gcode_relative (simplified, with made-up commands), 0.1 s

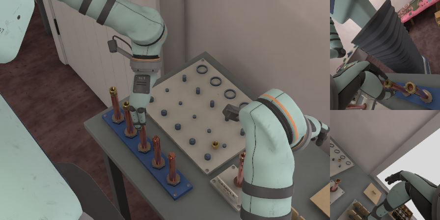R 449 -130 269, 0 0 -100, 100 0 0, 81, tips 13 -10 103, 18 89 104, 3 90 105. L 348 201 116, 0 1 -100, 68 73 1, 16, tips 13 -19 104, 13 -60 106, 5 -37 62. Base. Camera 2 -404 998, 35 52 -78, 79 -61 -4

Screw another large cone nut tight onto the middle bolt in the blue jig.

T1 G91 G1 X-0.2 Y0.4 Z0.1
T2 G91 G1 X0.1 Y0.2 Z-0.3 A-0.1 B0.1 C11.1 S16.5
